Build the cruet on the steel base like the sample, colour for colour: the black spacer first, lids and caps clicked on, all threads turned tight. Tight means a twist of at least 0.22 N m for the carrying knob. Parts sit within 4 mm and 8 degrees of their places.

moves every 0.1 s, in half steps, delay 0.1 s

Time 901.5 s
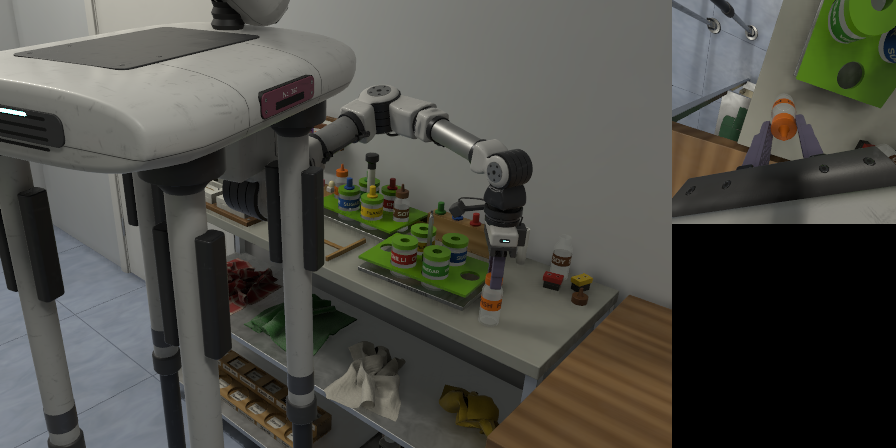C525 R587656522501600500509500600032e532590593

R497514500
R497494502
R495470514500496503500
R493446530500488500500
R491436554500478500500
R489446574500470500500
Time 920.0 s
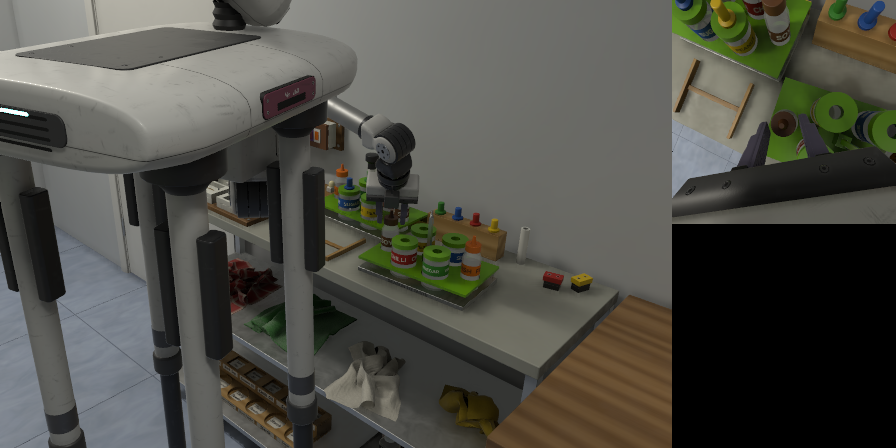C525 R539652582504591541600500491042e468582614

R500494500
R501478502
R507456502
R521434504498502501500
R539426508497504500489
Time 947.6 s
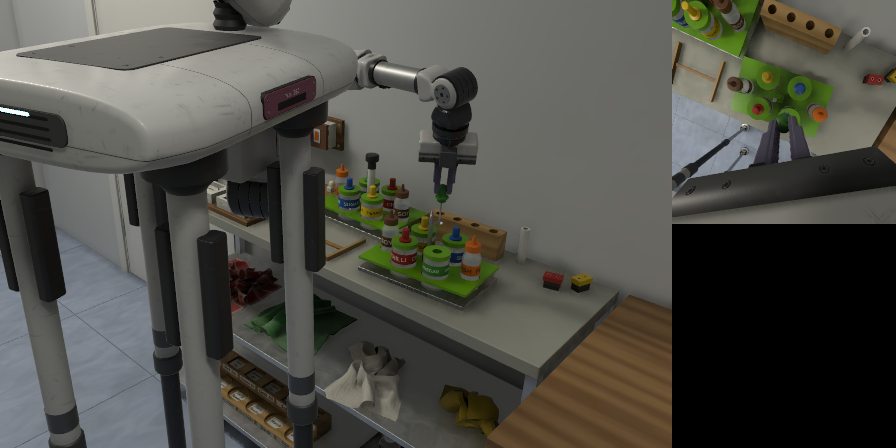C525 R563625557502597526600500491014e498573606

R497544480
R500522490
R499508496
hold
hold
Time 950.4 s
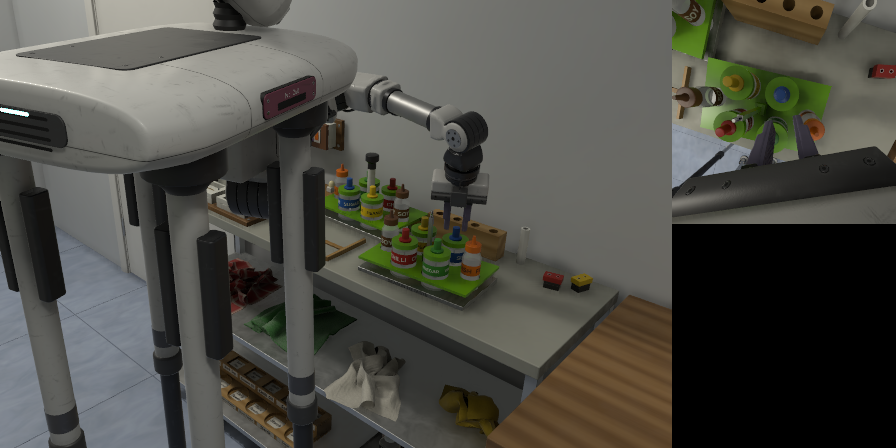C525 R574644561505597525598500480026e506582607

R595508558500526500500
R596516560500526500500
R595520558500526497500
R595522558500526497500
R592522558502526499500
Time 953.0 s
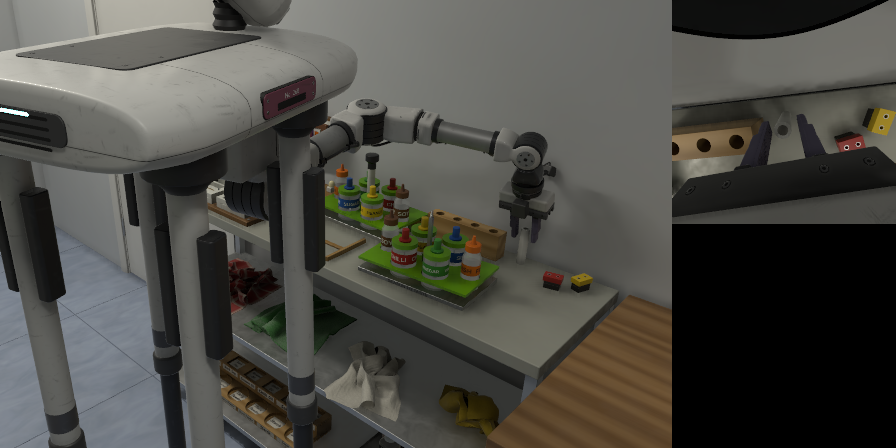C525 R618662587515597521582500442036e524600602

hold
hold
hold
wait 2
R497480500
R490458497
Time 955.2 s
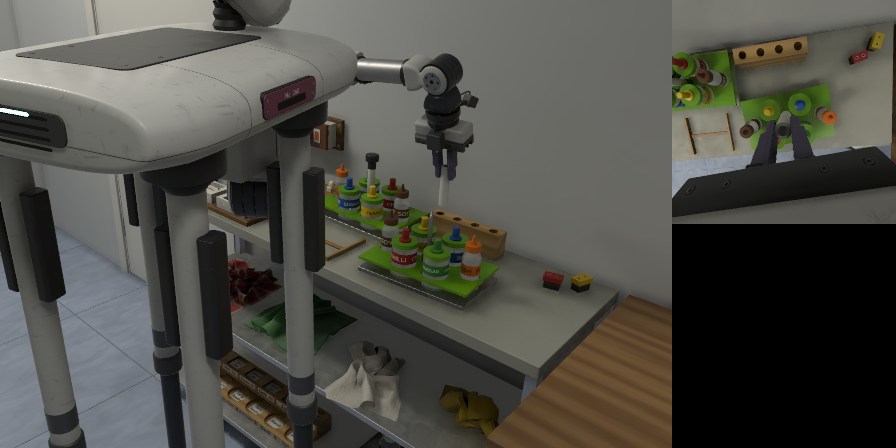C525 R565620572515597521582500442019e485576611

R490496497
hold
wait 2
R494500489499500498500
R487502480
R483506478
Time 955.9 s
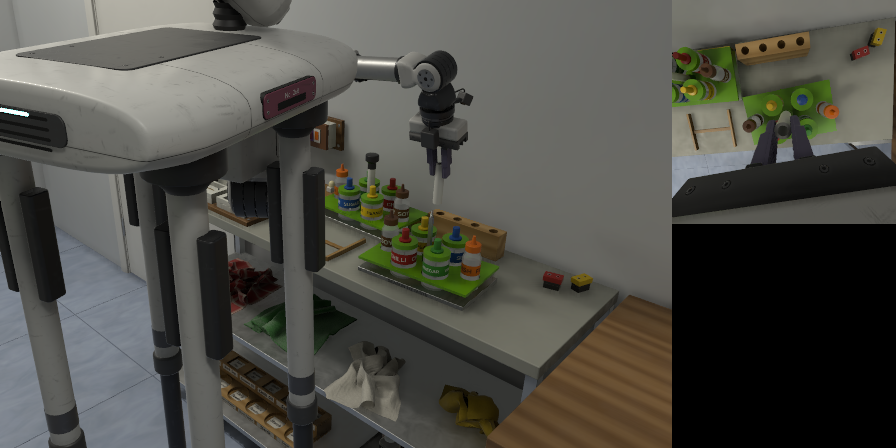C525 R563619571515597521582500442019e482575611

R487510483
R493518490
R499524496
R502532499
R500536500
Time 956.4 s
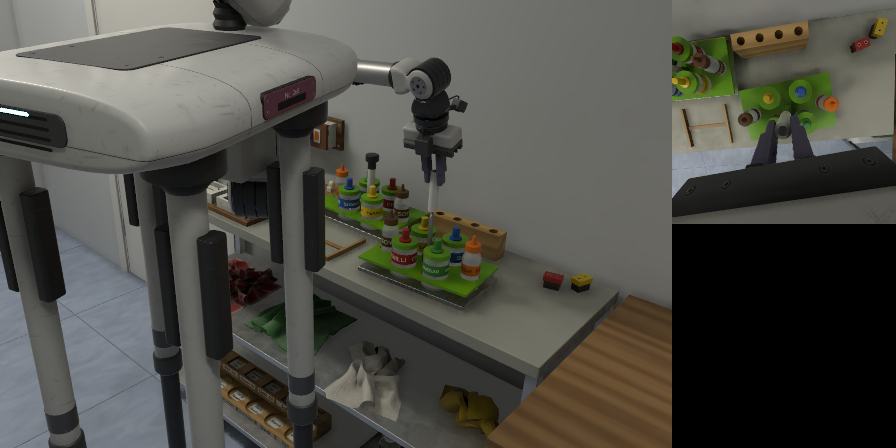C525 R560622567515597521582500442019e482576611

R500542500
R499548498
R500558500
R499566498
R500566500
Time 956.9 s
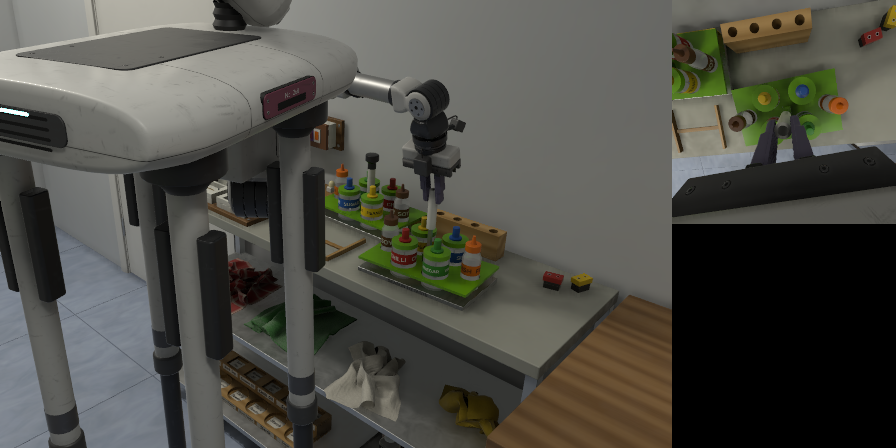C525 R560633567515597521582500442019e483580613

R500558500
R500546500
R500534497500500500513
R500518500
R500506500
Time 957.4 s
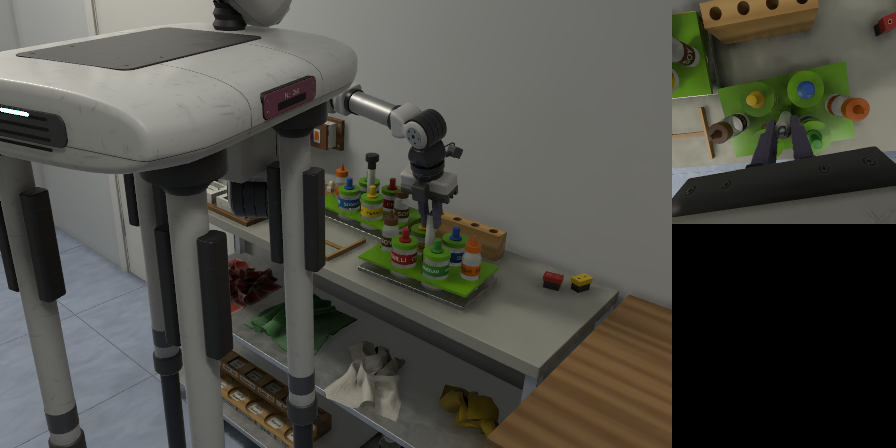C525 R560647567515597521582500442019e484585614

hold
hold
hold
R500478500e497496500
R498458501e493490498
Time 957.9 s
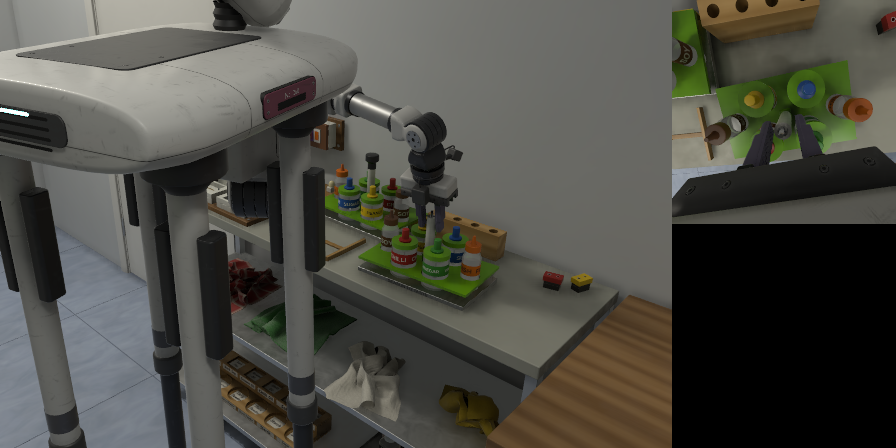C525 R560648567515597521582500443032e485586614

R490436510500496500500
R479432521498490501500
R454450545497478502500
R431480565497468502517
R418506578497462502500
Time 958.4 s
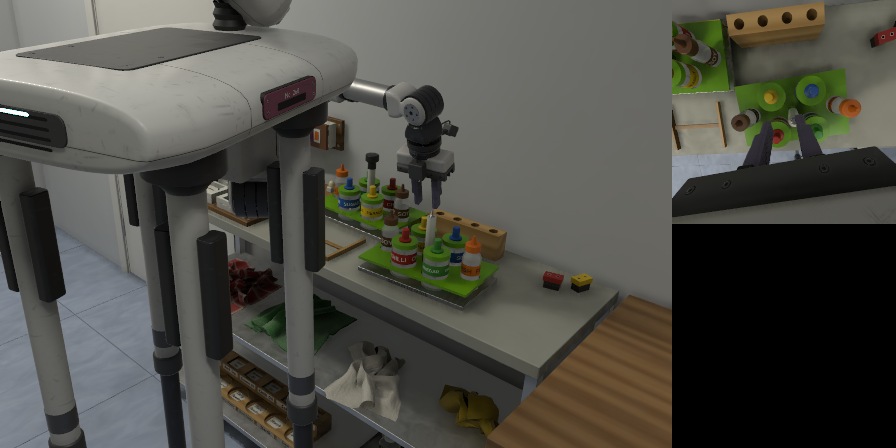C525 R556634571513597521586500448032e477582614

R418516580495462504500
R418524578494462502500
R418524578494462502500
R418524578496462501500
R418524578497460502500
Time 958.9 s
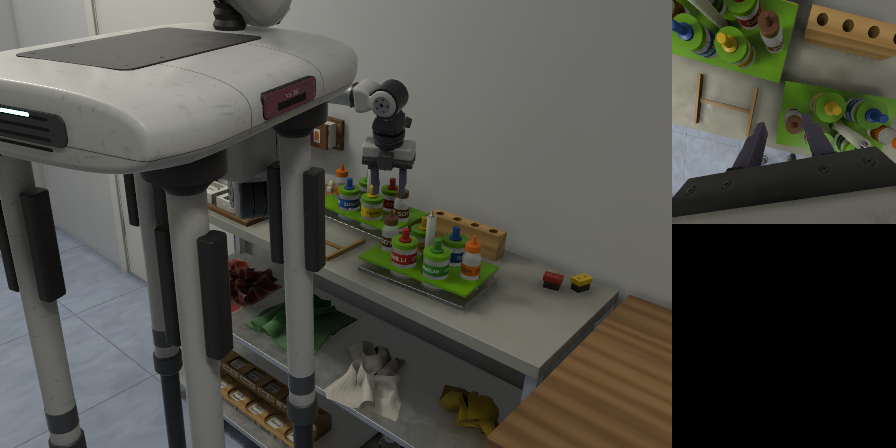C525 R536638590505598519598499479049e449587613

R418524578496460501500
R418524578496462501500
R418524578496462501500
R420524576496462501500
R420524576494462499500
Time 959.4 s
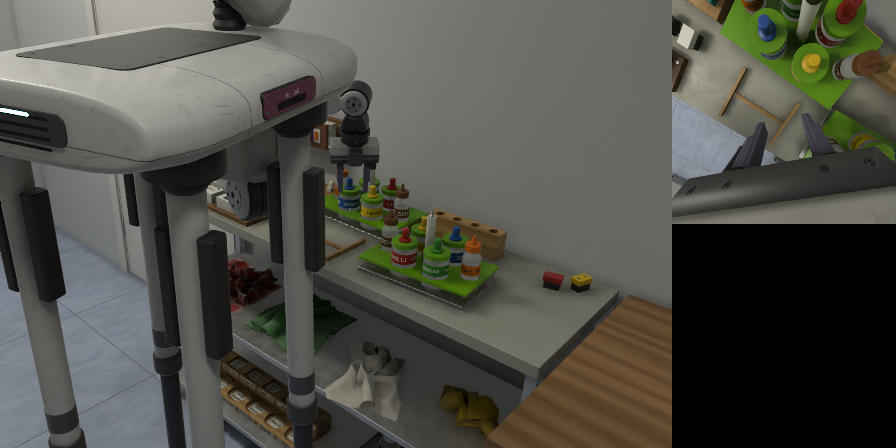C525 R515644610499599516599500512049e426594604

R420524576494462499500
R418524578494462499500
R420524576497462500500e458524469
R421522578497462500500
R420524576496462498500
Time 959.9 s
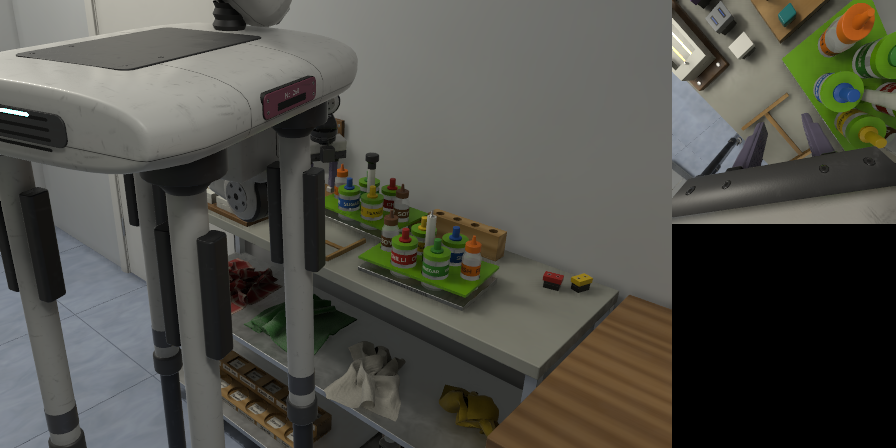C525 R495650629495599510590500544049e412600595

R421524578496462498500
R420524576496462498500
R423522577498462497500
R421524578498462497500
R421524578498462497500
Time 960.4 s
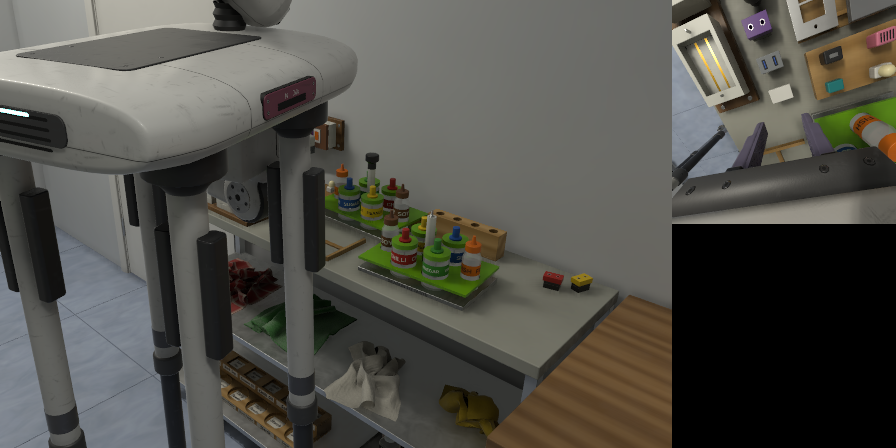C525 R475656648495600504571500571049e407604590

R423524577498462497500
R423524577498462497500
R424524576498462497500
R429522569499464496500
R441520561500470497500
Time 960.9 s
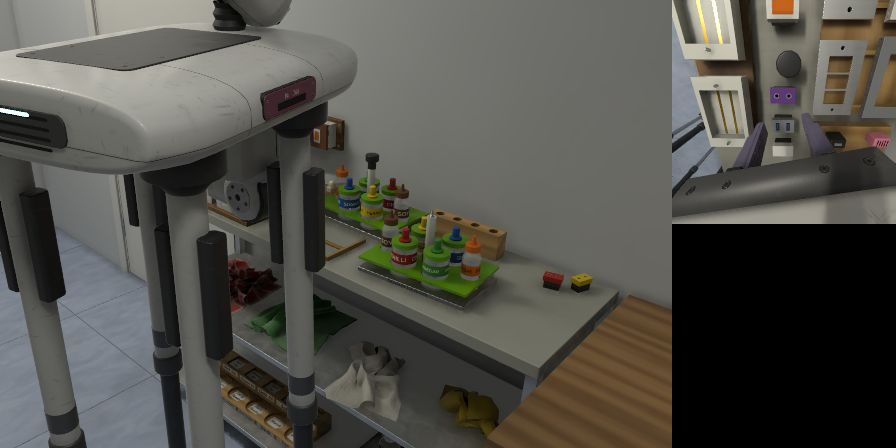C525 R455662667498600500544501590049e408608592

R454514548502478499500
R467510536500484500500
R482504519500490500500
R495502506
hold
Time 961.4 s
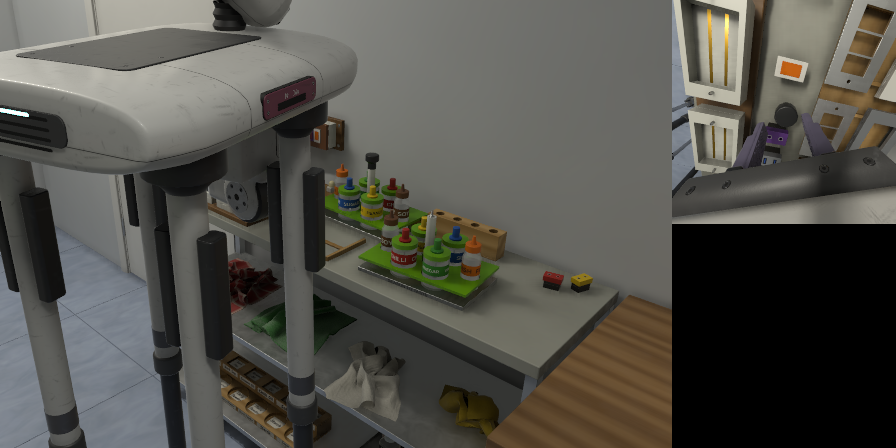C525 R444665678500600499526501597049e411610595

R500500500
hold
R501510502
R502526503
R502538503
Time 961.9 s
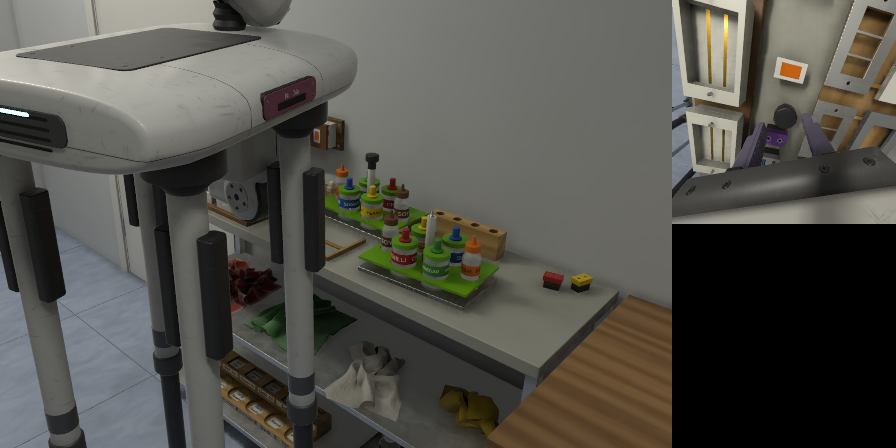C525 R444666678500600500526500597049e411610595

R501540502
R501528502
R502514499
hold
R500500500
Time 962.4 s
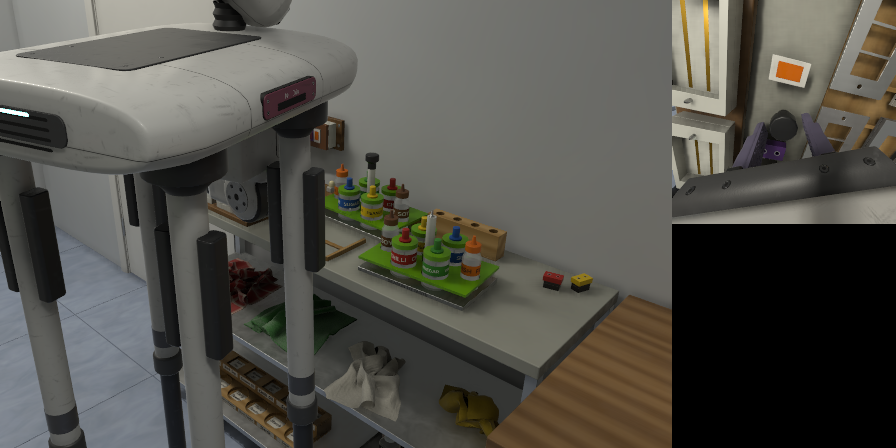C525 R444673678500600500526500597049e411614595

R498500501500500500460
R500502500500500500460
R500502500500500500460
hold
hold
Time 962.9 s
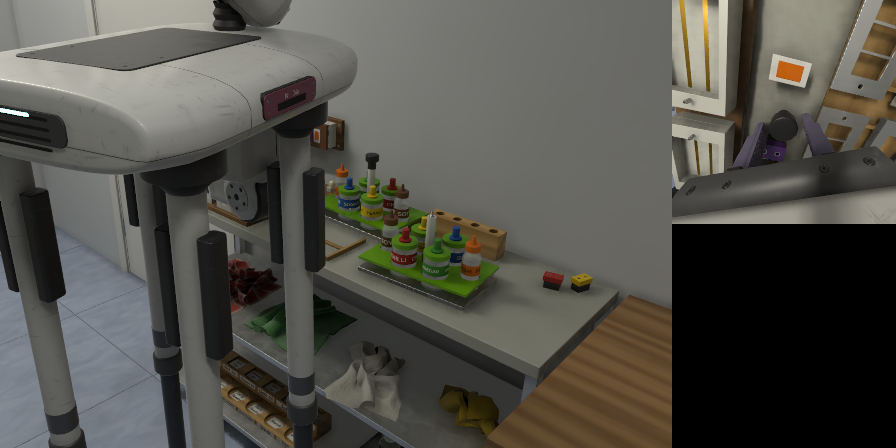C525 R444673678500600500526500597046e411614595

R500500500500500500461
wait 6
R503478498
R507456492500496500500e495488496
R520434480500488500500e493476490
R534430466500480500500
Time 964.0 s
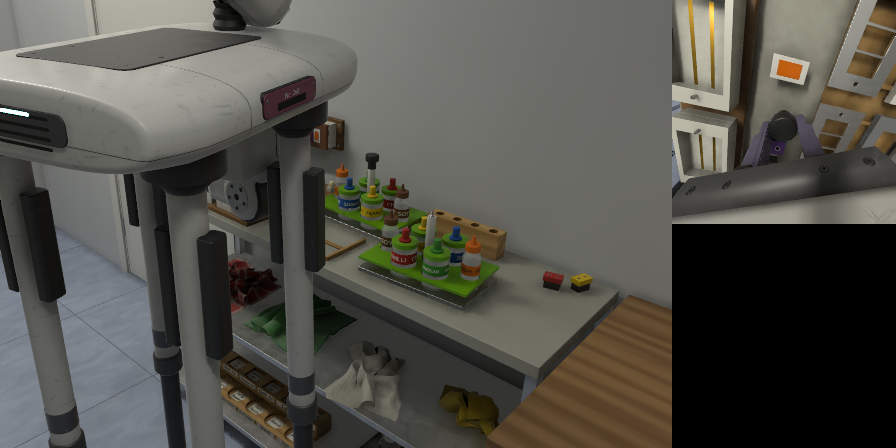C525 R445669678500600500525500597034e411612595

R555440447500472500500
R569454435500464500500
R573472424500458500500
R574476426499458498500
R576476424499458498500
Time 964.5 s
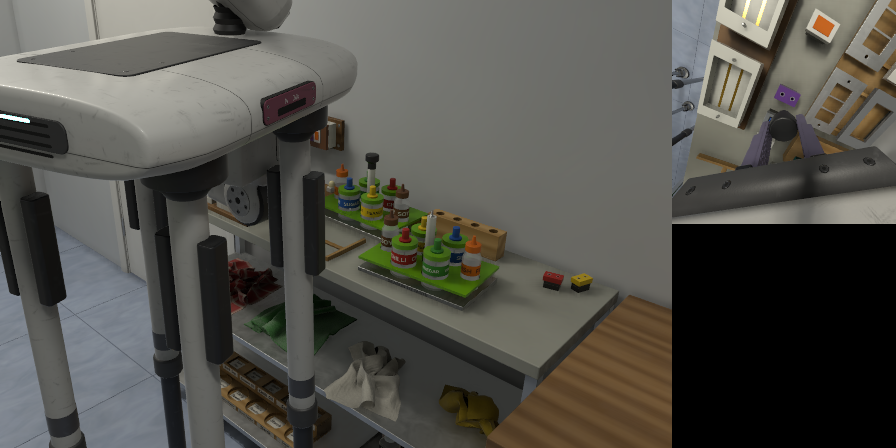C525 R458656665499600500500500600034e407606591

R576476424499458498500
R577476426500458500500e501486502
R577476426499458498500
R575476427499458498500
R574478426497458500500
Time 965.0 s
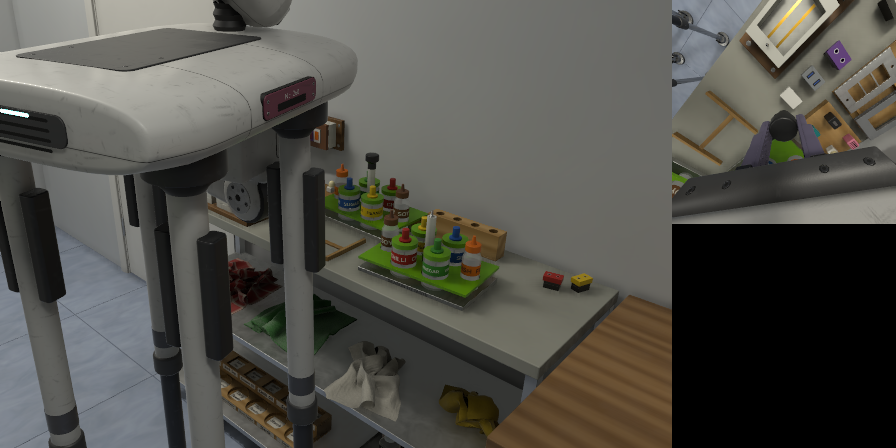C525 R477650646500600500464500593034e407601590

R574476426500460500500
R576476424500460500500
R574474426500458500500
R574474426497458500500
R575476427499458498500
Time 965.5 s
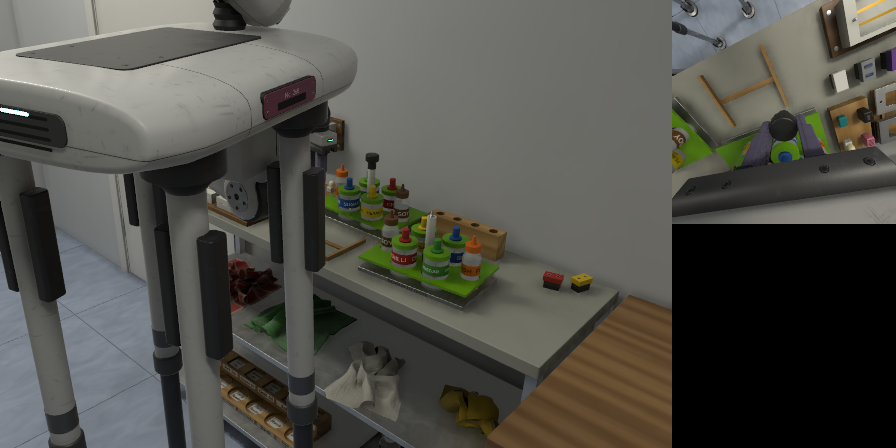C525 R496645628500600501434499575034e413593594

R575476427499458498500
R574476426500458500500
R574476426500458500500e559458525
R576476424500458500500e565482536
R576476424499458498500e572492538
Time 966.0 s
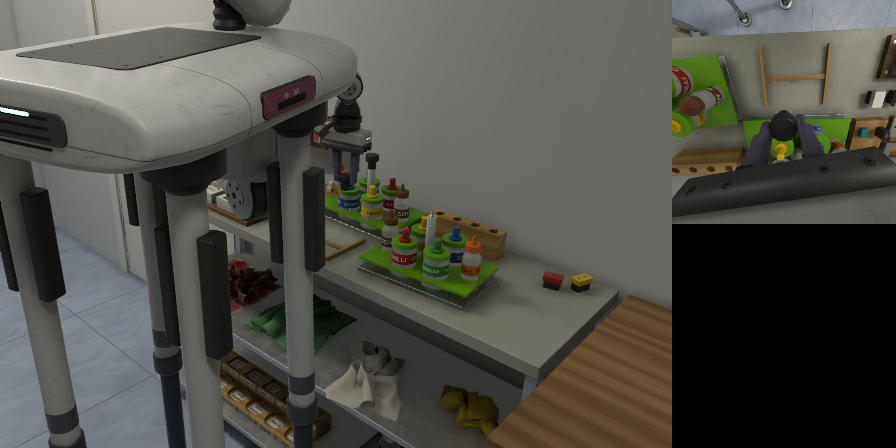C525 R514639609500600501412499547034e425582600

R574476426497458500500e579500540
R574476426498458501500e582490535
R575476427500458500500e592496535
R575476427500458500500e595486525
R574476426499458498500e601496523
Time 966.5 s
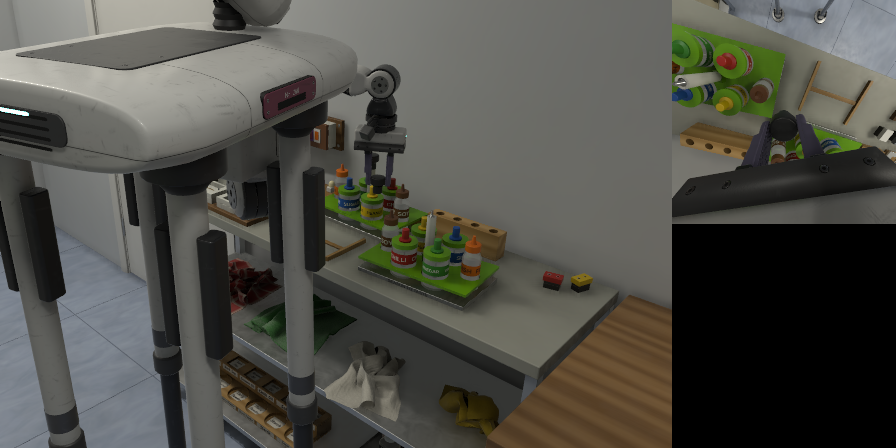C525 R533633591500600500401500513034e446580609

R574476426500458500500e609502520
R574476426500458500500e611500513
R575480427500458500500e604480498
R567492433500462500500e598492496
R559508439500466500500e588502496
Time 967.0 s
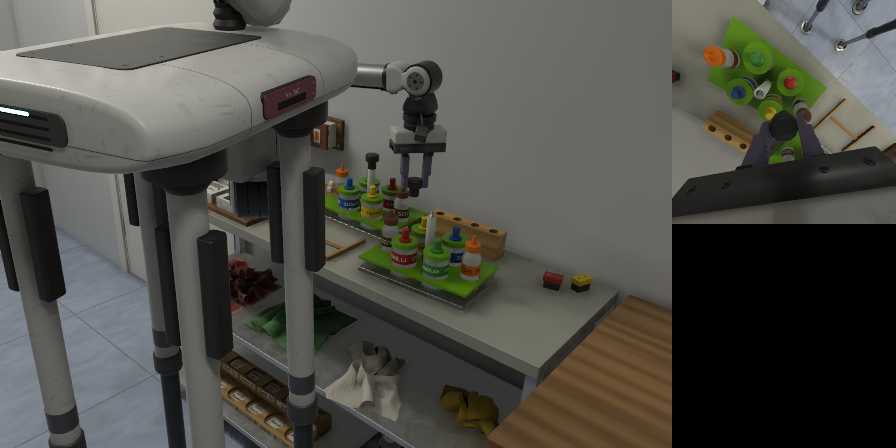C525 R552627572500600500403500477034e472578612

R546520455499474498500e569508495
R533522467499482498500e544500494
R517514482499490498500e522500496
Re508496497
hold
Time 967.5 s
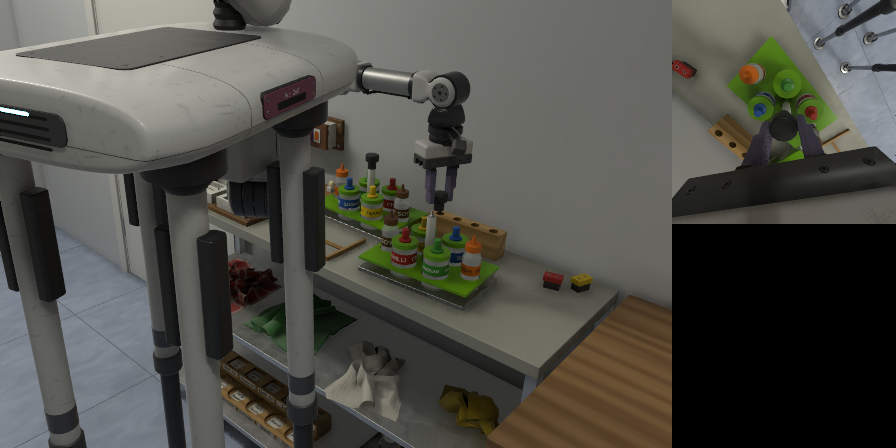C525 R563630562500600500409500458034e488578611

hold
hold
R493502513
R488504527
R485506529
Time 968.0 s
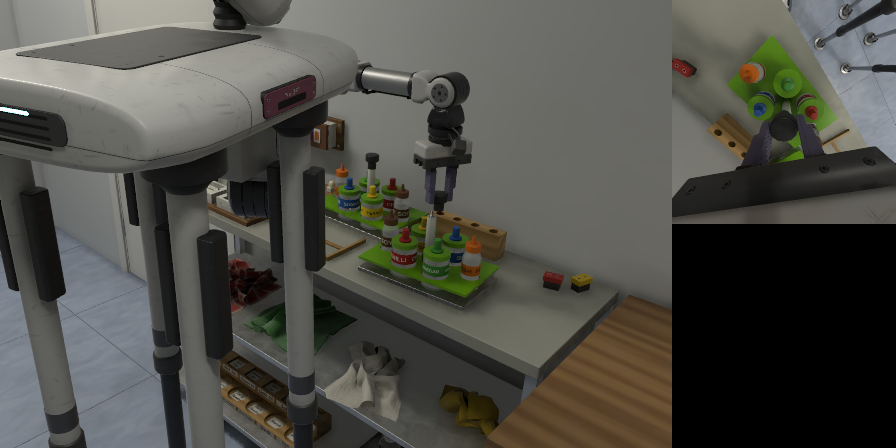C525 R562630563500600500409500458034e487578611

R489508521
R494512512501500502500
R498514507
R501514502
R500514500
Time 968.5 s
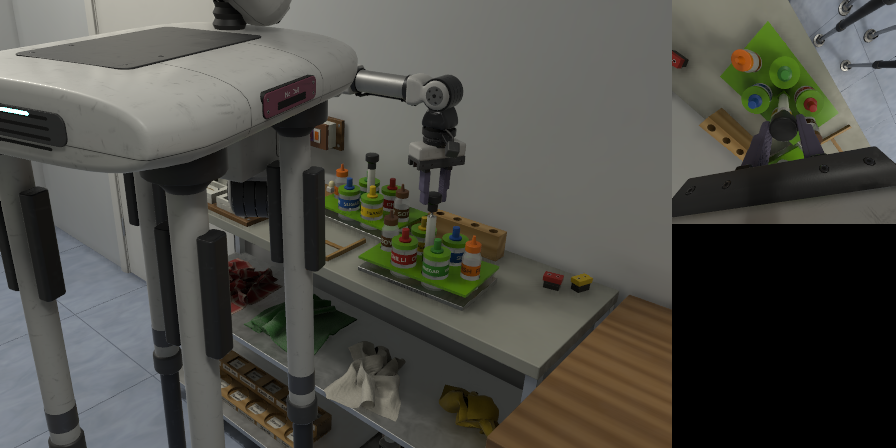C525 R560633567500600500409500458034e483579612

hold
hold
R500500500
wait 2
R500504500
R500506500500502500500
R500508500500516500500
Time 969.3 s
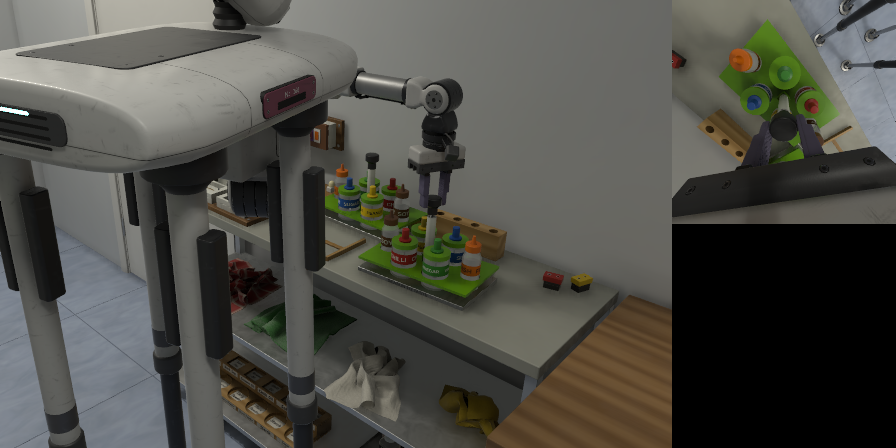C525 R560635567500600500409500458034e483580613

R502506499500536500500
R502506499500570500500e511538511
R500506500499600498500
R500506500499616498500
R499506498500620500500
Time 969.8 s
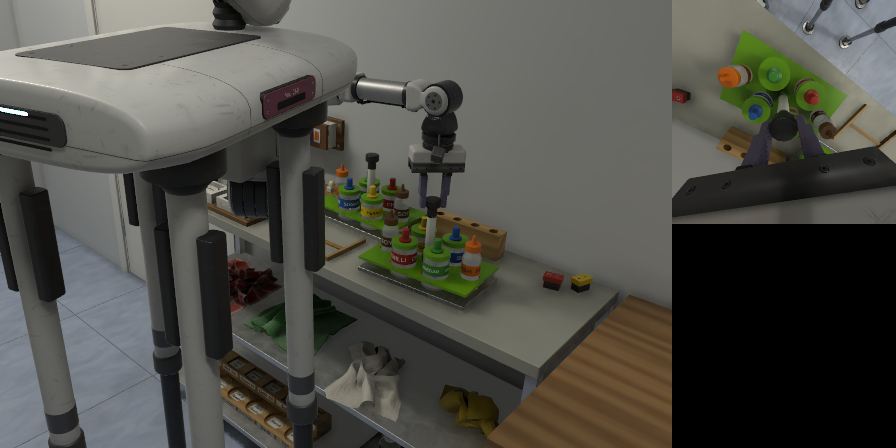C525 R560635567500600500400500499034e484586615

R499506498499622498500e508530507
R499506498499622498500e501518504
R497506500499622498500e500514503
R497506500499622498500e496504501
R496506501498622501500
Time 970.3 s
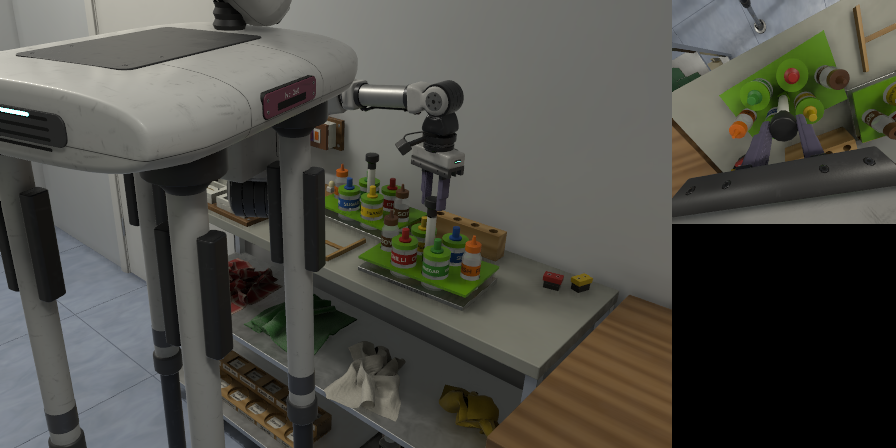C525 R561635567500600500448500585034e487592616

R496506501498622501500e496500501
R497506502498622501500
R495506504498622501500e496500501
R495506504500622500500e496504501
R496506505500622500500e494504502
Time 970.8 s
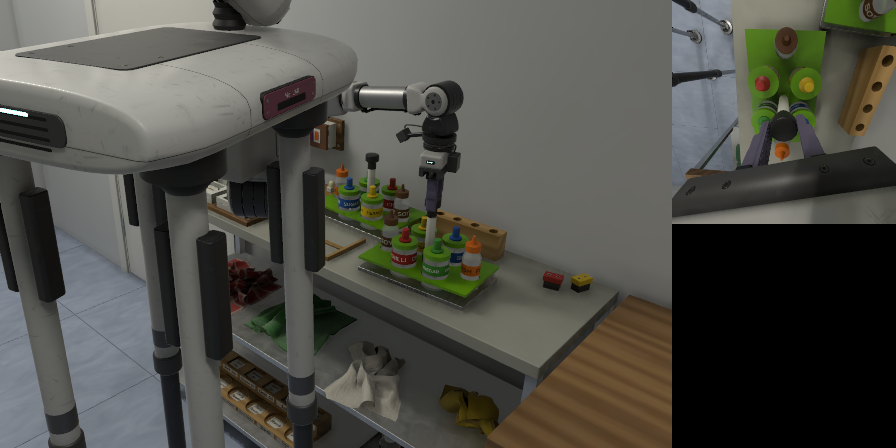C525 R561635567501600500547500588034e487593616

R496506505501622502500e500502500
R496506505501622502500
R498506507501620502500e497496500
R498506507502620499500e497500500
R500504507502622499500e494492499
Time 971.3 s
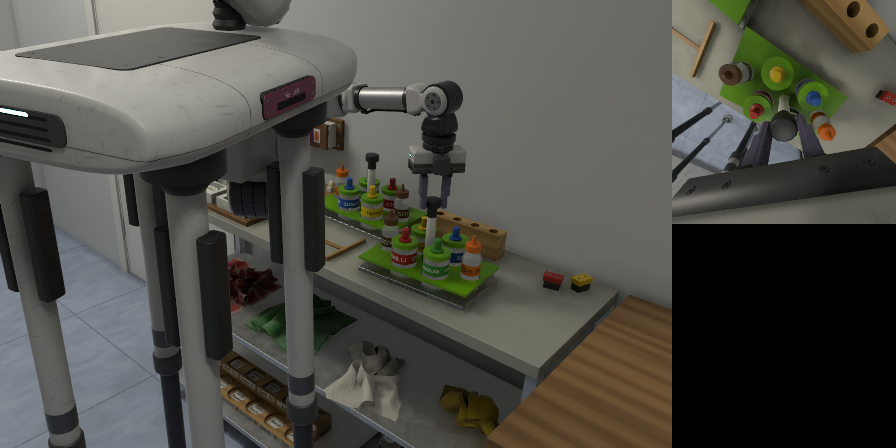C525 R560635566500600499600500505034e487594616

R500504507502622499500e498504501
R500504507502622499500e494492499
R502504506502620499500e496498501
R502504506500620497500e498506501
R502504506500622497500e497500500
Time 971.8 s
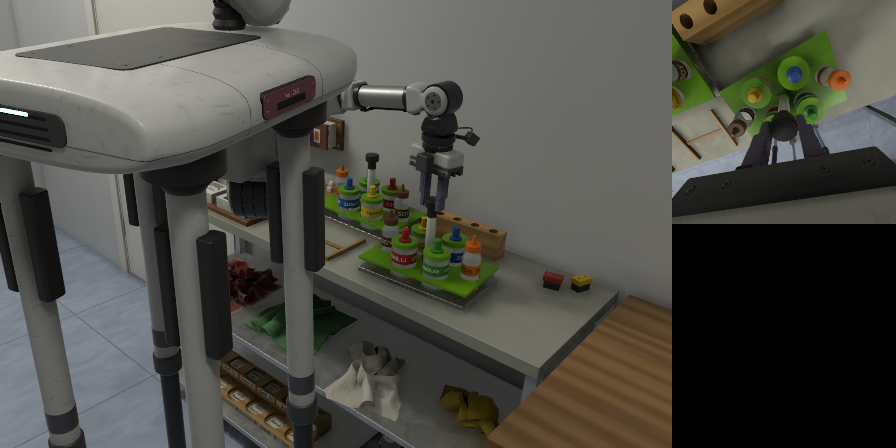C525 R560636567499600500555500417034e486592616

R504504505500622497500
R504504505499614498500
R502504503499576498500
hold
hold
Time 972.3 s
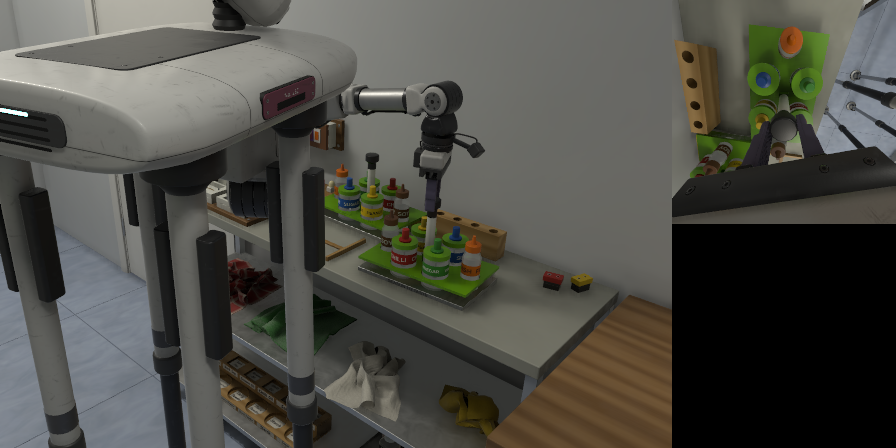C525 R560636567499600500466500406034e488596617

hold
R504504502499500498510
R503504500499500498509
hold
hold
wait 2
